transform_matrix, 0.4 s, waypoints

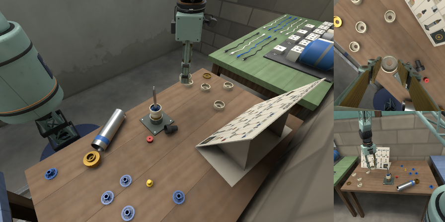R 569 -523 199, 2 -1 -100, -78 -63 -1, 51. Camera 136 -888 584, 44 50 -74, 75 -67 0
matrix: 0.626 -0.780 0.018 0.569 -0.780 -0.626 -0.012 -0.523 0.021 -0.006 -1.000 0.199; gripper: 0.051

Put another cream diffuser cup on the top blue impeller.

matrix: 0.606 -0.796 0.000 0.469 -0.796 -0.606 -0.001 -0.515 0.001 0.001 -1.000 0.262; gripper: 0.043
